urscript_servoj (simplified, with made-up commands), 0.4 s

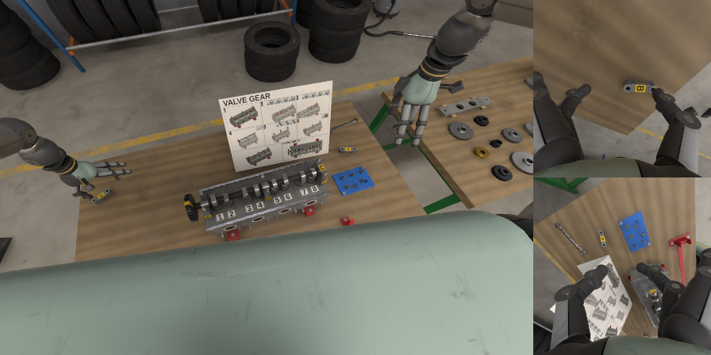R joints 122 65 -127 100 -80 12 -49, 492 -442 315, -1 0 -100, -99 17 1, 42, tips 0 -31 145, 23 103 129, 0 29 147, -23 102 129. L joints 81 61 -118 67 -55 10 47, 500 556 83, 0 0 -100, -61 79 0, 91, tips 0 55 145, 23 -103 129, 0 -54 147, -23 -103 129. Torso joints 857. Base. Camera 117 -8 783, 44 -6 -90, -13 -99 0
right: servoj([2.1323, 1.1308, -2.2247, 1.7428, -1.3991, 0.2042, -0.8489])
right: rq_move(170)
right: set_thumb([0.000, -0.031, 0.145])
right: set_index([0.023, 0.103, 0.129])
right: set_middle([0.000, 0.029, 0.147])
right: set_ring([-0.023, 0.102, 0.129])
left: servoj([1.4154, 1.0647, -2.0587, 1.1614, -0.9583, 0.1674, 0.8233])
left: rq_move(71)
left: set_thumb([0.000, 0.055, 0.145])
left: set_index([0.023, -0.103, 0.129])
left: set_middle([0.000, -0.054, 0.147])
left: set_ring([-0.023, -0.103, 0.129])
set_torso([0.857])
set_base([0.000, 0.000, 0.0000])

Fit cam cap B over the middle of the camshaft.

right: set_index([0.023, 0.102, 0.129])
left: servoj([1.3327, 1.0318, -2.0440, 0.9631, -0.9253, 0.2583, 0.8395])
left: rq_move(70)
left: set_index([0.023, -0.104, 0.129])
set_base([0.000, 0.000, -0.0002])
